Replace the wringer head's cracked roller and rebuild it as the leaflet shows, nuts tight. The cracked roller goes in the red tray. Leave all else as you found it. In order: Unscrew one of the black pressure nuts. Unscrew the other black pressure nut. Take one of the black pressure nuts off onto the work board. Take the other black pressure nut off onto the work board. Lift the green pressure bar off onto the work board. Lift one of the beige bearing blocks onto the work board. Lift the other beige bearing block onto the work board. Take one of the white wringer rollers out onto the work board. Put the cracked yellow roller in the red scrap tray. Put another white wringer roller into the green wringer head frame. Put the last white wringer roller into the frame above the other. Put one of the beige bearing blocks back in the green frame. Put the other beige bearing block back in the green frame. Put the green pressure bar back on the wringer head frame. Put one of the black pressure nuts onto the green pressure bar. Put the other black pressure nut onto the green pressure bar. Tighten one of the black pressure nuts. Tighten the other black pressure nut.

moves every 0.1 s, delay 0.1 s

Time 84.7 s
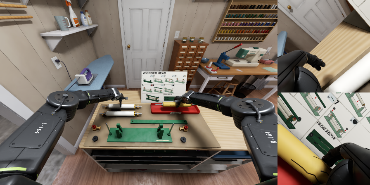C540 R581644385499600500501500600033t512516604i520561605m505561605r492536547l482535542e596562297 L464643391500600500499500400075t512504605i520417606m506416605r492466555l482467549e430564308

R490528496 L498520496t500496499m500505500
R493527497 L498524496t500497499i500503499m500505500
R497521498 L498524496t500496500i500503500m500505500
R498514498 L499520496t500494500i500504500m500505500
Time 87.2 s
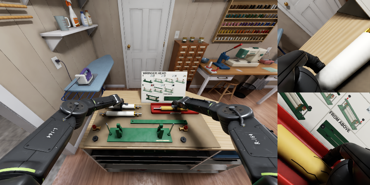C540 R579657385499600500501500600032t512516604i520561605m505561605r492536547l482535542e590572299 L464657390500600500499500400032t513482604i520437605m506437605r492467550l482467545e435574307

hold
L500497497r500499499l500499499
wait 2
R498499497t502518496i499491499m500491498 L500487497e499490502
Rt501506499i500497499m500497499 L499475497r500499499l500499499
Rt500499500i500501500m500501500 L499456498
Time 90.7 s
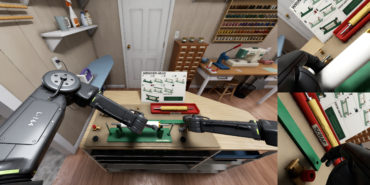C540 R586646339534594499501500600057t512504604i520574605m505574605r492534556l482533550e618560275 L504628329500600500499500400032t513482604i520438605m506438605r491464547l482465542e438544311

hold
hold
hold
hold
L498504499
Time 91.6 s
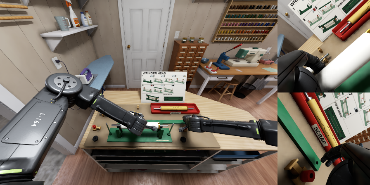C540 R587646339534594499501500600057t512504604i520574605m505574605r492534556l482533550e618560276 L503632329501600500499500400032t513482604i520438605m506438605r491464547l482465542e439547311

L498525498e507519502
Re499500501 L499530498e506526501
L499534499e502535499
L499535498e499539497
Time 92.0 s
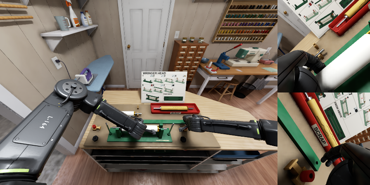C540 R587646339534594499501500600057t512504604i520574605m505574605r492534556l482533550e618560275 L503641329500600500500500400032t513482604i520438605m506438605r491464547l482465542e440553312

R499499499 L499531498e497536496
L499523498e497531495
L498516498e497522496
Le497514497
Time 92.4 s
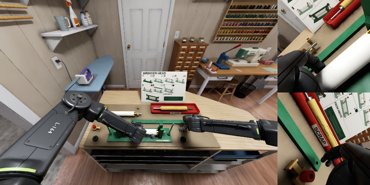C540 R587646339534594499501500600057t512504604i520574605m505574605r492534556l482533550e618560275 L503652329500600500499500400032t513482604i520438605m506438605r491464547l482465542e440565310

hold
L499498499
hold
hold
hold
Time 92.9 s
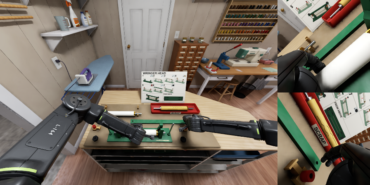C540 R587646339534594499501500600057t512504604i520574605m505574605r492534556l482533550e618560275 L503654329501600500500500400032t513482604i520438605m506438605r491464547l482465542e439569310

L499498499
L499498500
hold
L499498500
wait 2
L499500500t501486497i499507499m500506499
L499499500t500499500i500501500m500501500
Lt500501500i500499500m500499500
L499499499t500501500i500498500m500498500
Lt500501500i500498500m500498500
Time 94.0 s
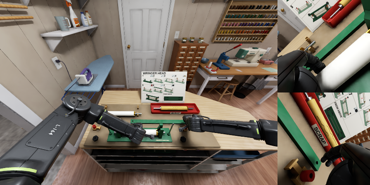C540 R587646339534594499501500600057t512504604i520574605m505574605r492534556l482533550e618560276 L503654330501600500500500400036t512485605i520437605m506437605r491464547l482465542e439569310

L499497499t500501500i500497500m500497500
L499485499t500508500i500492500m500492500r500500501l500500501
L499469499t500513500i500488500m500488500r500502505l501502504e495479503
L499451499t500516500i500485500m500484500r500501504l500501503e492466504
L497439501t500512500i500488500r500500504l501501505e493450504
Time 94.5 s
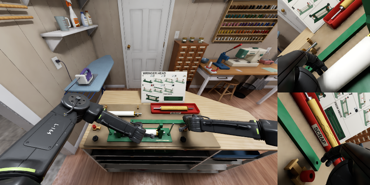C540 R587646339534594499501500600057t512504604i520574605m505574605r492534556l482533550e618560276 L503650330501600500500500400052t512493605i520428606m506428606r491465548l482466544e438567310

L489437509r500500504e486444500
L479442520r500501504l501501503e478445495
L467459533e468463491
L458476542l500500501e460483488
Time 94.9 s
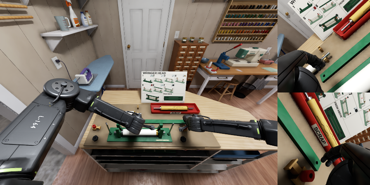C540 R587646339534594499501500600057t512504604i520574605m505574605r492534556l482533550e618560276 L500630332501600500500500400076t512505605i520416606m506417605r491466554l482467549e433550311

L452489548e460495487
L449496551e464500487
L449498552e471499488
L449500551501501501500e477501490
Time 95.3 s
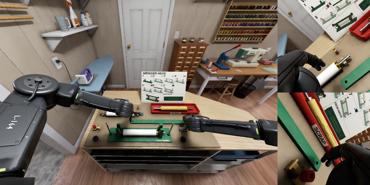C540 R587646339534594499501500600057t512504604i520574605m505574605r492534556l482533550e618560276 L489625345501600499500499400076t512505605i520416606m506417605r491466555l482467550e421546307

L450505550e484505493
L452513547e490509496
L462529537e499519501
Re499499502 L474542525e503531503
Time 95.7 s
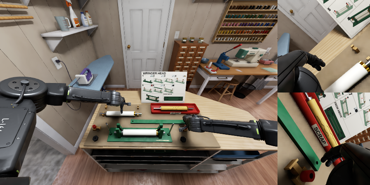C540 R587646339534594499501500600057t512504604i520574605m505574605r492534556l482533550e618560276 L471626364500600499498499400076t512505605i520416606m506417605r491466555l482467550e414546304

L486544513
L494538504
L499524500
hold
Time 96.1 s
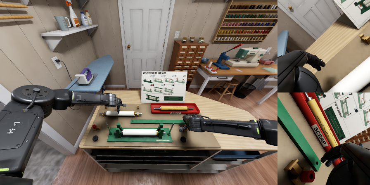C540 R587646339534594499501500600057t512504604i520574605m505574605r492534556l482533550e618559276 L464639371500600500498500400076t512505605i520416606m506417605r491466555l482467550e415555304

hold
hold
hold
hold
hold
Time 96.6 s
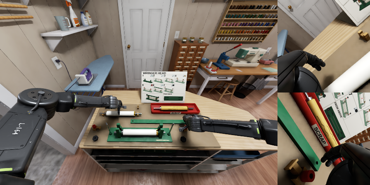C540 R587646339534594499501500600057t512504604i520574605m505574605r492534556l482533550e618559276 L464642371500600500499500400076t512505605i520416606m506417605r491466555l482467550e416557305

L499506498t500496500i500504500m499504500
L500513498
L500521498i500503500m500505500
L500524499t500497500i500503500m500505500
L499524499t500497500i500503500m500505500
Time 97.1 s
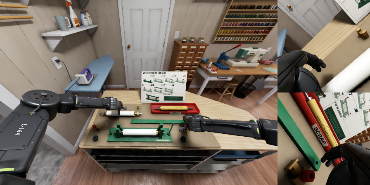C540 R587646339534594499501500600057t512504604i520574605m505574605r492534556l482533550e618560276 L464646371500600500499500400068t512501605i520420606m505421605r491466555l482467550e416560305

L499521499t500497500i500503500m500505500
L500516498t500497500i500503500m500505500
L500512498t500497500i500503500m500505500
L500509498t500497500i500503500m500505500
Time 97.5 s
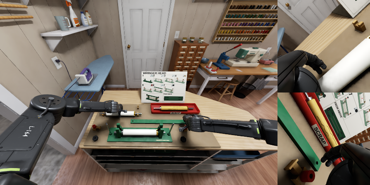C540 R587646339534594499501500600057t512504604i520574605m505574605r492534556l482533550e618560276 L464653371500600500499500400059t512497605i520424606m505427605r491466555l482467550e418565305

L499507499t500497500i500503500m500505500
Lt500497500i500503500m500505500
Lt500497500i500503500m500505500
Lt500497500i500503500m500505500
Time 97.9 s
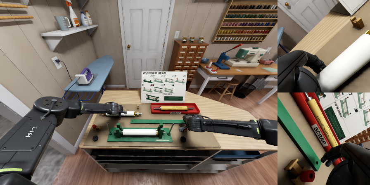C540 R587646339534594499501500600057t512504604i520574605m505574605r492534556l482533550e618560276 L464656371500600500499500400050t512494605i520428606m505434605r491466555l482467550e419567305

Lt500497500i500504500m500505500
Lt500497500i500504500m500500499
Lt500496500i500504500
Lt500496500i500505500
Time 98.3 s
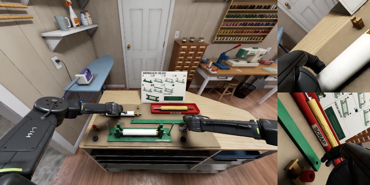C540 R587646339534594499501500600057t512504604i520574605m505574605r492534556l482533550e618560276 L464656371500600500499500400043t512490605i520433606m505436605r491466555l482467550e419567305

Lt500496500i500505500
Lt500495499i500506499m500500501
Lt500495499i500501499
Lt500499500
Lt501492499i500506499m500504498
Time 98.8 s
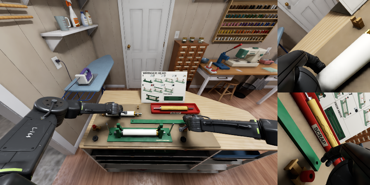C540 R587646339534594499501500600057t512504604i520574605m505574605r492534556l482533550e618559276 L464656371500600500499500400036t513485604i520437605m505435606r491466555l482467550e419567305

Lt501483496i499511498m500509497r500500498l500500498
Lt502477493i499515497m500512496
Lt502478494m500510497r500500497l501500498
Lt502478494m499511497l501499498
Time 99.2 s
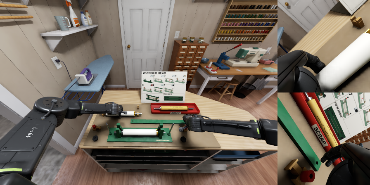C540 R587646339534594499501500600057t512504604i520574605m505574605r492534556l482533550e618559276 L464656371500600500499500400033t513483604i520437605m505437605r491466554l482467548e419567305

Li498514497r500500498
Lr500500498l500500498
L500497498
Lt502477494m500510497r500500498l500500498
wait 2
L500486499r500499498l500499499e499489501
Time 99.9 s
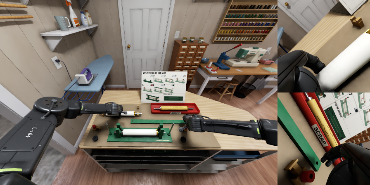C540 R587646339534594499501500600057t512504604i520574605m505574605r492534556l482533550e619559275 L464656370500600500499500400032t512483604i520438605m505437605r492466549l482466544e419567304

L500473499e497479502
L501453499
L502437497
L507430490
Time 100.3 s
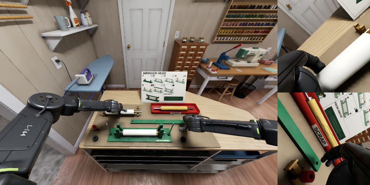C540 R587646339534594499501500600057t512504604i520574605m505574605r492534556l482533550e618560275 L464648370500600500499500400032t512483604i520438605m505437605r492466548l482465544e418563305

L515431482e490458496
L527443470e497466498
L537456460e505473501
L544469452e511482504
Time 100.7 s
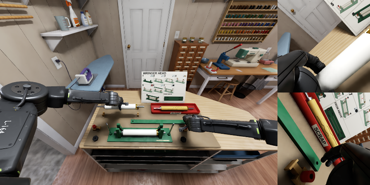C540 R587646339534594499501500600057t512504604i520574605m505574605r492534556l482533550e619560276 L470628365500600501499501400032t512483604i520438605m505437605r492466548l482465543e413550303

L548477448e517487507
L549481447e524492510
L549483446e528493511
L549484446e535492512
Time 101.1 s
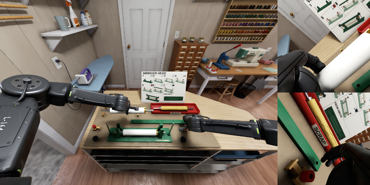C540 R587646339534594499501500600057t512504604i520574605m505574605r492534556l482533550e618560276 L485621349500600501499501400032t512483604i520438605m505437605r492466548l482465543e417545305

L548487447e544483512
L541501454e550482511
L532516464e547491510
L519526477e535505507
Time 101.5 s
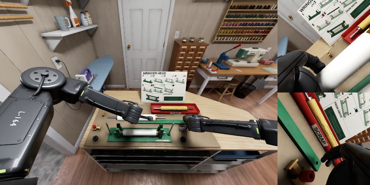C540 R587646339534594499501500600057t512504604i520574605m505574605r492534556l482533550e618560276 L499618334500600501499501400032t512483604i520438605m505437605r492466548l482465543e430541309

L508525488e519512505
L501516495e508509502
hold
hold
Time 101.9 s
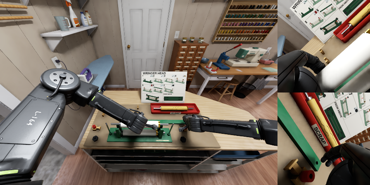C540 R586646339534594499501500600057t512504604i520574605m505574605r492534556l482533550e618560276 L503627329500600500499500400032t512483604i520438605m505437605r492466548l482465543e439543311

hold
hold
hold
hold
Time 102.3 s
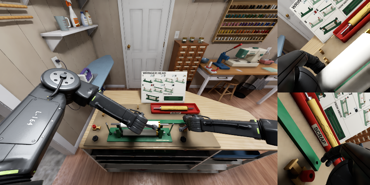C540 R587646339534594499501500600057t512504604i520574605m505574605r492534556l482533550e618559276 L503627329500600500499500400032t512483604i520438605m505437605r492466548l482465543e439543311

hold
L498498499
hold
hold
L499498499
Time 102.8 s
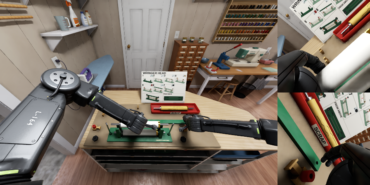C540 R587646339534594499501500600057t512504604i520574605m505574605r492534556l482533550e618559276 L503627329500600500499500400032t512483604i520438605m505437605r492466548l482465543e439543311

hold
hold
L499503499
L499509499500499500500
L499515499
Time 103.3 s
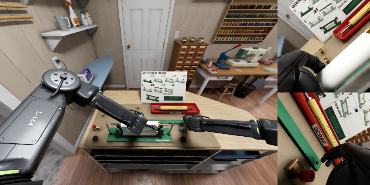C540 R587646339534594499501500600057t512504604i520574605m505574605r492534556l482533550e618559276 L503628329500600500499500400032t512483604i520438605m505437605r492466548l482465543e439543311

L499518499
L499519499
L499519499e506516501
L499520498e508515501
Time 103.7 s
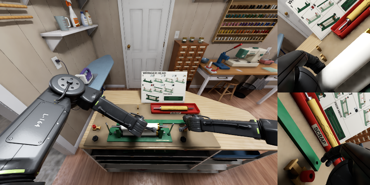C540 R587646339534594499501500600057t512504604i520574605m505574605r492534556l482533550e618559276 L503634329500600500500500400032t512483604i520438605m505437605r492466548l482465543e440548311

L499519498
L499516498
Re498500502 L499511499e499516500
L499506499
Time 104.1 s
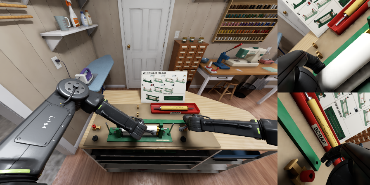C540 R587645339534594499501500600057t512504604i520574605m505574605r492534556l482533550e618559275 L503642329500600500499500400032t512483604i520438605m505437605r492466548l482465543e442553312

L499501499
hold
hold
hold
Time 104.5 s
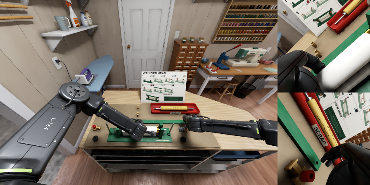C540 R587646339534594499501500600057t512504604i520574605m505574605r492534556l482533550e618560276 L503644329500600500499500400032t512483604i520438605m505437605r492466548l482465543e441556312

hold
L499499499t501488498i500507499m500505499r500499500
Lt500501500i500501500m500501500r500500499
Li500499500m500499500r500501500
Lt500501500i500498500m500498500r500501500
Lt500501500i500498500m500498500
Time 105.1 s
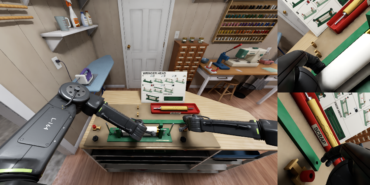C540 R587646339534594499501500600057t512504604i520574605m505574605r492534556l482533550e618560276 L503644329500600500500500400035t512485605i520437605m505437605r492465547l482465543e441557312

L499497499t500502500i500497500m500497500
L499486499t500508500i500492500m500492500r500500502l500500501
L499472498t500510500i500490500m500490500r500499504l500500503
L499455499i500494500m500494500r500500504l500501502e491467499
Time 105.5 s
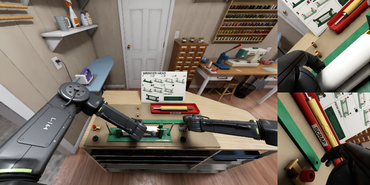C540 R587646339534594499501500600057t512504604i520574605m505574605r492534556l482533550e618560276 L503643329500600500500500400043t512488605i520432605m505432605r492466548l482465544e441556312

Re499501502 L497443499500500501500r500500502l501502503e490457497
L489439501500500502500r500500502l501502503e490443492
L477443502500500503500r500500502e482442487
L461456505500500505500
